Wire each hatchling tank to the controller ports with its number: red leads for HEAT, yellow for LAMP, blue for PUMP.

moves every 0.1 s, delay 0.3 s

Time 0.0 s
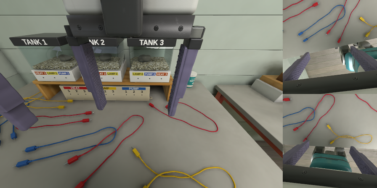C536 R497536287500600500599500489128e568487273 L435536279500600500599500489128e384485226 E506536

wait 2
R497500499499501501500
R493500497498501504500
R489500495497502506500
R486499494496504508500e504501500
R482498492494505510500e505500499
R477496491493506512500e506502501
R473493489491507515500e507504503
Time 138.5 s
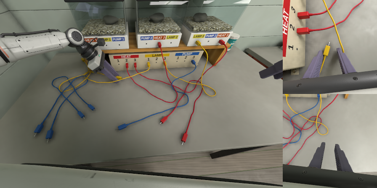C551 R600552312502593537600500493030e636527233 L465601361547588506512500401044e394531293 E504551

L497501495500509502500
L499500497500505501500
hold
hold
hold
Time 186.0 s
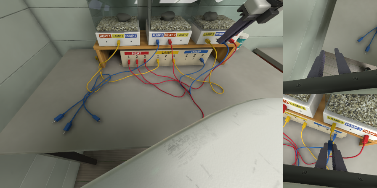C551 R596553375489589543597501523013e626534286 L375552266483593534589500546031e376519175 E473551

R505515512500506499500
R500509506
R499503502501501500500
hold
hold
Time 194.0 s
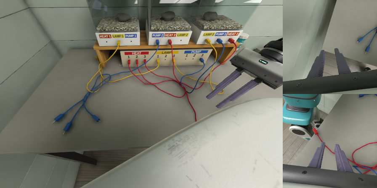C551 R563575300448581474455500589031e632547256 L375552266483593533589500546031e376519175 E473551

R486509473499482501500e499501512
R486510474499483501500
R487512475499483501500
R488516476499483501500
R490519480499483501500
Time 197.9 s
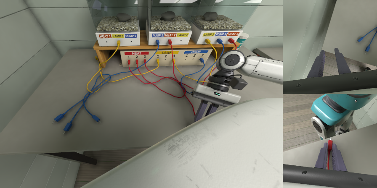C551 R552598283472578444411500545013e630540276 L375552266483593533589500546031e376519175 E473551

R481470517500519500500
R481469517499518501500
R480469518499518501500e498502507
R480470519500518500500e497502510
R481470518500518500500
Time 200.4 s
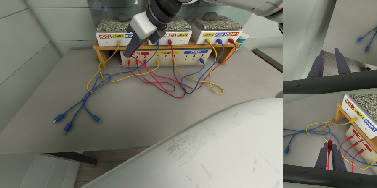C551 R485553346451578539563500578013e594514318 L375552266482593533589500546031e376519175 E473551

R472500528501518500500
R472501528501518500500
R472502528500519500500
R472504528500519500500e447496498
R474508529501518500500e448500495
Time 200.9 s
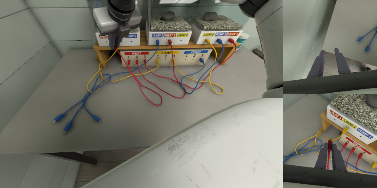C551 R468553362468578554586500551013e568505325 L375552266482593533589500546031e376519175 E473551

R478511527501518500500
R488514520500519501500
R496515512500517501500
R500509506501510500500
hold
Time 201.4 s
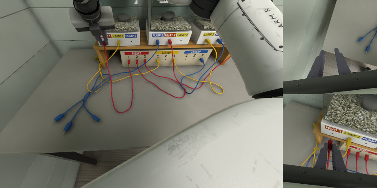C551 R454556377489578562598500517013e538505324 L375552266482593533589500546031e376519175 E473551

R501500500
hold
hold
R500501503
R500502507
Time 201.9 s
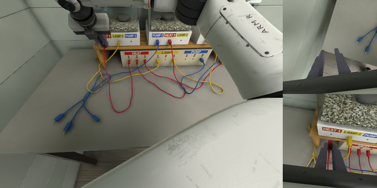C551 R454560379497577563600500505013e530508322 L375552266483593533589500546031e376519175 E473551

R500502507
R500501506
R499500506501500500500
R499500506
R499500508502500500500
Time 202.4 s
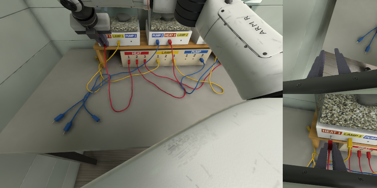C551 R454560381497578563600500505013e529508323 L375552266483593533589500546031e376519175 E473551

R500500510
R500500509
hold
hold
R500502511502500500500
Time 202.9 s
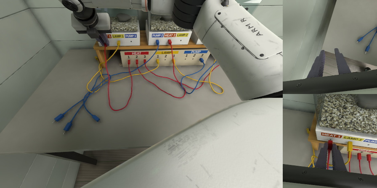C551 R453560384497577564600500505013e528510323 L375552266483593534589500546031e376519176 E473551

R500503517503500500500
R500503519503500501500
R500504519504500501500 L499501503
R500504518
hold
R501503512502500501500
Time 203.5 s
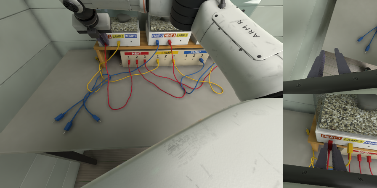C551 R453560387497576564600500505013e527511323 L375552266482592534589500546031e376519176 E473551

R501501506500500501500
R501501502499500501500e502495500
R501500499499500500500
R501500498
hold
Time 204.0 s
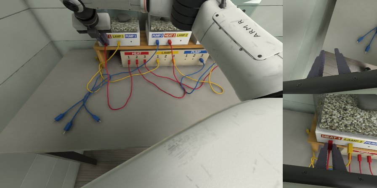C551 R453560386497577564600500505013e528510323 L375552266483593534589500546031e376519176 E473551

hold
R501500498499501500514
hold
hold
R501500499500500500500
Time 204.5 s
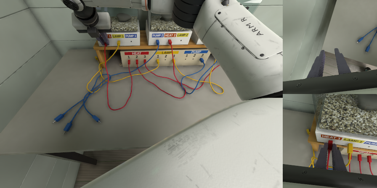C551 R453560385496577564600500505013e528509322 L375552266483593533589500546031e376519175 E473551

R500500500
hold
hold
hold
R500495497500500500504
R500489494500499500500
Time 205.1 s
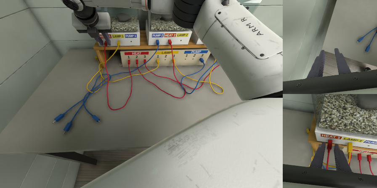C551 R453560385497577563600500505027e528509322 L375552266483593533589500546031e376519175 E473551

R501487491499492500500
R501488489499485500500
R501489488499482500500
R500491486499482499500
R499493485499482499500
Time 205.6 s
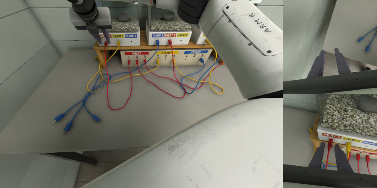C551 R454556382491578562599500513031e531507323 L375552266483593533589500546031e376519175 E473551

R499495484498482500500
R500496484498482500500e522499503
R499498484498482499500
R499498483499482499500
R499499483499482499500
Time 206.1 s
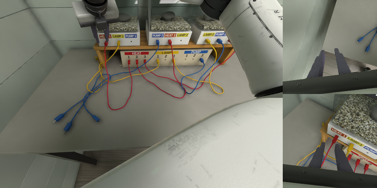C551 R454552374471579554589500546031e546506326 L375552266483593533589500546031e376519175 E473551

R500499484499482499500
R500500484499482499500
R499501483499482499500
R499501483498482499500
R499500483499482499500
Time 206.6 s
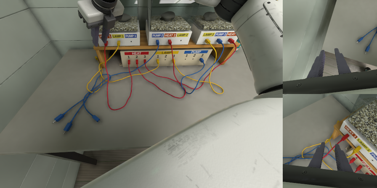C551 R453551365457580542570500572031e556508327 L375552266483593533589500546031e376519175 E473551

R499500484499482499500e506504501
R499501483499482498500
R500501484500482498500
R500502484500482499500
R499501484499482499500
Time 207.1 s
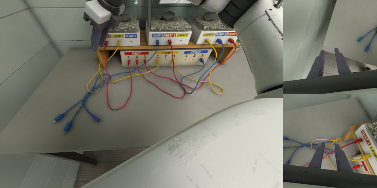C551 R453551355447582521538500593031e561512328 L375552266483593533589500546031e376519175 E473551

R499501483500482498500
R499501483500482498500
R499502483500482499500
R499502483500482499500
R499503483500481498500e492502500
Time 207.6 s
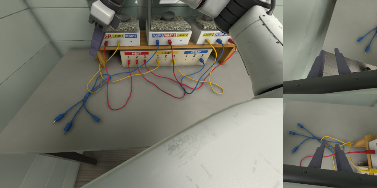C551 R452552346445584502503500600031e560515329 L375552266483593533589500546031e376519175 E473551

R499503484500482499500
R499504484500482499500
R500505484501482498500
R500506485501482498500
R499505484500482499500
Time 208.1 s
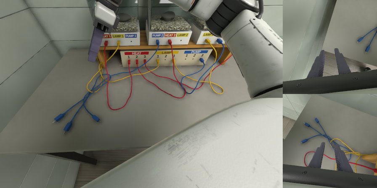C551 R452553337450585483468500595031e556518330 L375552266483593533589500546031e376519175 E473551

R499507485500482499500
R499508485501482499500
R499508485501482499500e486501498
R500509486501482499500
R500510487501482499500
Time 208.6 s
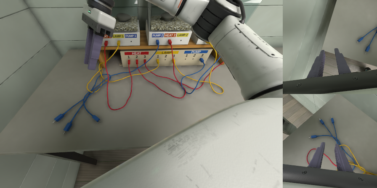C551 R452556328461586468437500578031e548521330 L375552266483593533589500546031e376519175 E473551

R499511487501482499500
R499511487501482499500
R499511488502483500500
R500512489502483500500
R500512489501482499500
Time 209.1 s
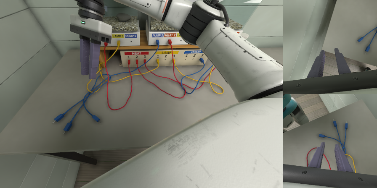C551 R451562320475587458414500551031e539522329 L375552266483593533589500546031e376519175 E473551

R499513489501482499500e481502494
R499514490502482500500e484500494
R500514491502482500500
R500513491501482500500
R500514491501482500500
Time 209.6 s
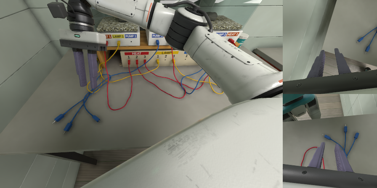C551 R451569314491589455402500519031e529525326 L375552266483593533589500546031e376519175 E473551

R499515491502482500500
R499514492502482500500
R500514491501483500500
R500514491501483501500
R500514492502482501500
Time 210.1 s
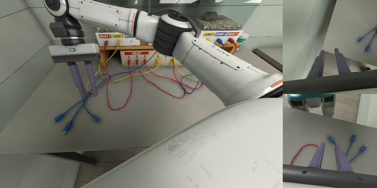C551 R451576309507590457401500483031e519527322 L375552266483593533589500546031e376519175 E473551

R499514492502482500500
R499514491501482500500e488501491
R500515491501482501500e489499493
R500514491501482501500e490496492
R499513492501482501500e491498492
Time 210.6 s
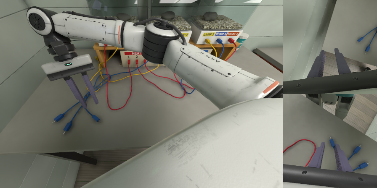C551 R451584304521591464413500451031e512530318 L375552266483593533589500546031e376519175 E473551

R499511493501484501500e493502494
R500507495501490501500e496500497
Re498499499
hold
hold
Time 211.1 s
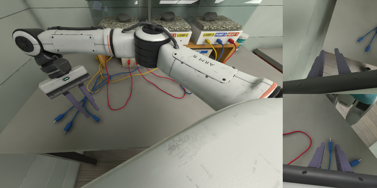C551 R451592299529592474433500426031e506531314 L375552266483593533589500546031e376519175 E473551

R500505500
R500511500
R500516499
R499517499
R499516499
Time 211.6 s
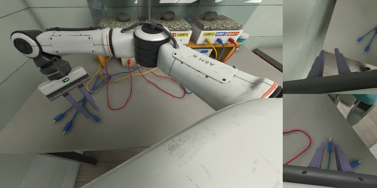C551 R450593299529592474434500425031e506530314 L375552266483593533589500546031e376519175 E473551

R499512500
R500507500
hold
hold
R500500500500500500469
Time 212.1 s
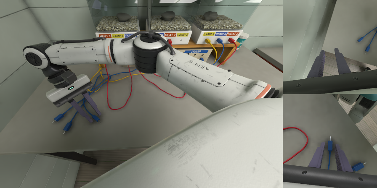C551 R450601299529592474434500425031e505535313 L375552266483593533589500546031e376519175 E473551

hold
hold
hold
hold
hold
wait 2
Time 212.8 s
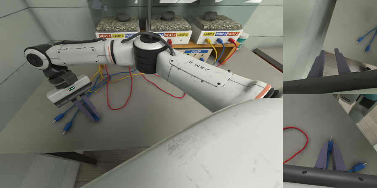C551 R450601299529592474434500425013e506535313 L375552266483593533589500546031e376519175 E473551

R505494503500507500500
R510487507500515500500
R515481510500518500500
R519478511499519500500e531487520
R520476512499519500500e534487519
R520475512499518500500e532488516
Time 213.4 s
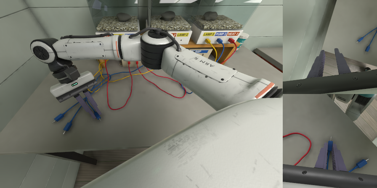C551 R453597301525592471424500435013e510534317 L375552266483593533589500546031e376519175 E473551

R520476512500517499500e533490513
R520477512500518499500e533491511
R520477512500518500500e533489509
R520476513499518500500
R520475512499518499500
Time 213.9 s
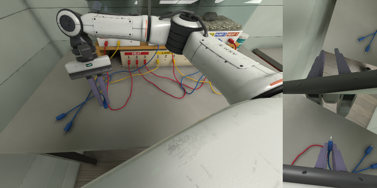C551 R464585308513592464406500466013e529528327 L375552266483593533589500546031e376520175 E473551

R520476512500517499500
R520476513500517500500
R521476512500518500500
R522478513500518499500
R522480513500518499500e532490497
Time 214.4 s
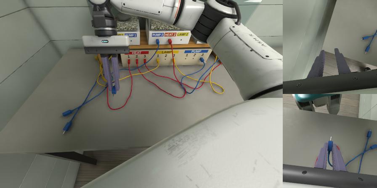C551 R475570315499592462400500501013e547522330 L375551266483593534589500545031e376519175 E473551

R523481514499518500500e533491496
R525483515500517500500e532495495
R526486515500517500500e532497493
R527488516500518500500e532499492
R528490516500518499500e532498490
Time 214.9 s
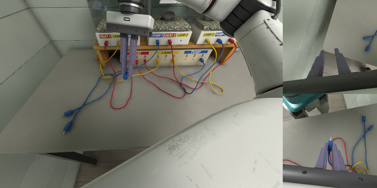C551 R488559322486592464407499536013e566518329 L375552266483593533589500546031e376519175 E473551

R528493516500518499500
R528495517500518500500
R529497517500518500500
R529498516500518500500
R529499516500518499500
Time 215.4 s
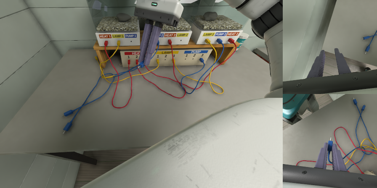C551 R503553331474592471425499566013e584517324 L375552266483593534589500546031e376519175 E473551

R529500517500517499500
R529500517500517500500
R529500517500518500500
R529500516500518499500
R529500516500518499500e518504485
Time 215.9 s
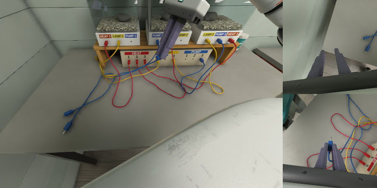C551 R520553340466592481451500587013e599521317 L375552266483593534589500546031e376519175 E473551

R529500516500518499500e517504485
R529501517500518499500e515505486
R529500517500518500500e514506486
R529500517500518500500e512505487
R529500516500518499500
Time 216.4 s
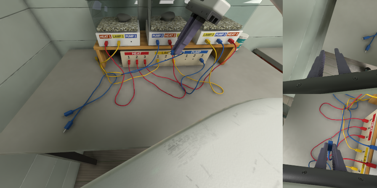C551 R536553350462592494485500599013e610524309 L375552266483593533589500546031e376519175 E473551

R529500516500518499500
R530500517500518499500
R530500517500518499500
R529500516500518500500
R529501516501518500500
